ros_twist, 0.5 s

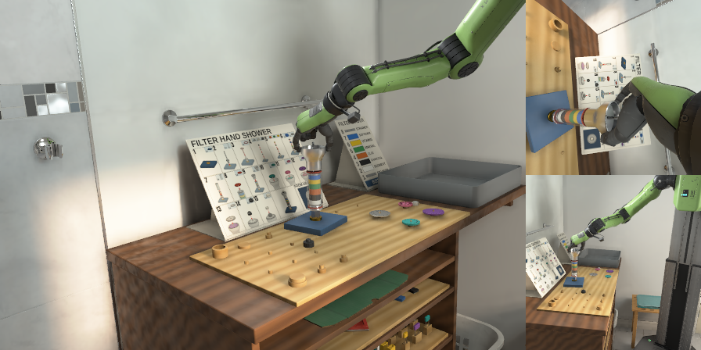R 404 -575 230, -24 -53 -81, 91 -42 1, 42, tips 14 7 125, 15 84 125, 6 44 64, -10 42 57. Base. Camera 876 575 427, -27 -94 -21, -96 29 -6

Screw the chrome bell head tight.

twist: {linear: {x: 0.001, y: -0.004, z: 0.001}, angular: {x: 0.33, y: -0.42, z: -1.64}}
gripper: {position: 0.027}
thumb: {thumb_x: 0.000, thumb_y: 0.000, thumb_z: 0.000}
index: {index_x: 0.000, index_y: 0.000, index_z: 0.000}
middle: {middle_x: 0.000, middle_y: 0.001, middle_z: -0.003}
ring: {ring_x: 0.000, ring_y: 0.002, ring_z: -0.002}
cmd_vel: {linear: {x: 0.000, y: 0.000}, angular: {z: -0.002}}
